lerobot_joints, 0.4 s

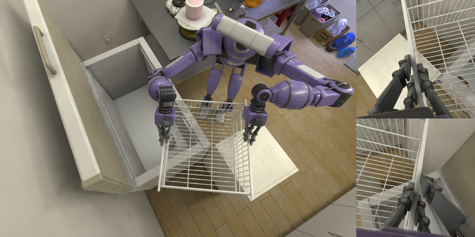R joints 85 62 -8 98 -122 101 21, 726 -268 1136, 62 10 -78, 19 -98 2, 9. L joints 133 77 -76 124 -104 91 -91, 603 135 1126, 60 11 -80, 21 -98 2, 9. Torso joints 376. Camera 911 -117 2006, -33 -13 -93, -28 96 -3
{"right_j1.pos": 85.0, "right_j2.pos": 62.1, "right_j3.pos": -7.9, "right_j4.pos": 98.2, "right_j5.pos": -121.5, "right_j6.pos": 100.9, "right_j7.pos": 21.2, "right_grip.pos": 7, "left_j1.pos": 132.7, "left_j2.pos": 76.7, "left_j3.pos": -75.6, "left_j4.pos": 124.1, "left_j5.pos": -103.5, "left_j6.pos": 91.2, "left_j7.pos": -90.9, "left_grip.pos": 7, "t1.pos": 375.8}

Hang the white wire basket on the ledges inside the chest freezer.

{"right_j1.pos": 70.5, "right_j2.pos": 76.7, "right_j3.pos": 0.3, "right_j4.pos": 108.7, "right_j5.pos": -115.8, "right_j6.pos": 98.1, "right_j7.pos": 33.0, "right_grip.pos": 0, "left_j1.pos": 131.3, "left_j2.pos": 70.2, "left_j3.pos": -75.0, "left_j4.pos": 118.7, "left_j5.pos": -105.9, "left_j6.pos": 83.2, "left_j7.pos": -101.5, "left_grip.pos": 0, "t1.pos": 374.8}
